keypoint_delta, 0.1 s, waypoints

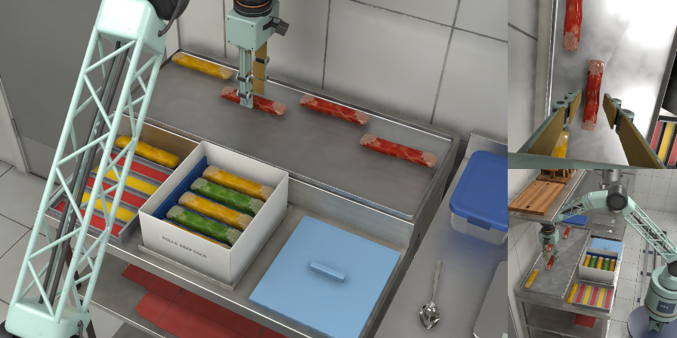R -3 1080 1416, 0 100 -1, -48 -1 -88, 54. Base. Camera 1209, 0 69 72, 100 0 0

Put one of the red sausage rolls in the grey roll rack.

R501510499496499496502501506 B500500500
